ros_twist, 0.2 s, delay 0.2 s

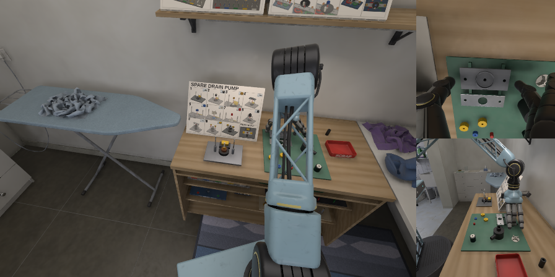R 730 -429 851, 0 0 -100, -39 -92 0, 131, tips 0 -79 176, 30 125 157, 0 75 178, -30 124 158. Camera 19 183 1638, 68 -17 -71, -24 -97 0

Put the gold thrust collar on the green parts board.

twist: {linear: {x: -0.086, y: 0.057, z: 0.069}, angular: {x: 0.00, y: 0.02, z: 0.58}}
gripper: {position: 0.104}
thumb: {thumb_x: 0.000, thumb_y: 0.024, thumb_z: 0.000}
index: {index_x: 0.000, index_y: 0.000, index_z: 0.000}
middle: {middle_x: 0.000, middle_y: -0.035, middle_z: 0.000}
ring: {ring_x: 0.000, ring_y: 0.000, ring_z: 0.000}
